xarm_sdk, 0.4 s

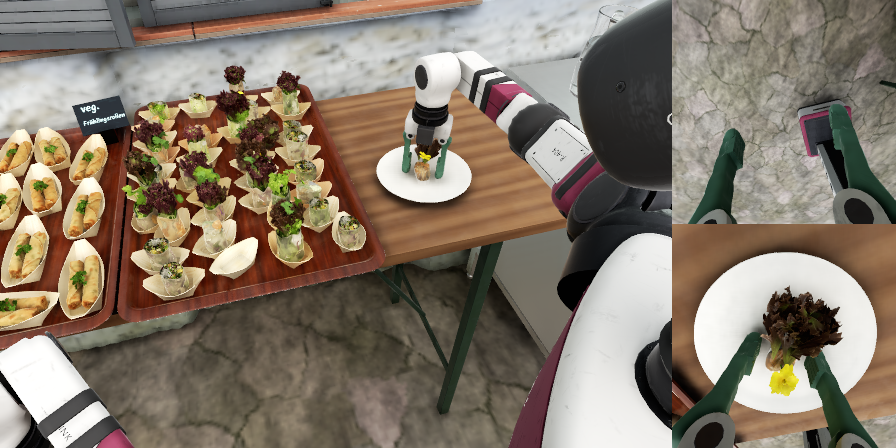R 416 -575 28, 0 0 -100, -98 -21 0, 54. L 562 212 6, 0 0 -100, 0 -100 0, 100. Camera 160 207 636, 38 -62 -69, -86 -50 -2
right.set_servo_cartesian([416.4, -575.5, 27.5, -179.9, -0.2, -78.1])
right.set_gripper_position(456)
left.set_servo_cartesian([561.8, 212.2, 6.2, -180.0, 0.0, 0.0])
left.set_gripper_position(850)

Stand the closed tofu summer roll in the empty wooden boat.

right.set_servo_cartesian([416.5, -575.4, 27.6, -179.9, -0.2, -78.0])
right.set_gripper_position(221)
left.set_servo_cartesian([561.9, 212.1, 6.2, -180.0, 0.0, 0.0])
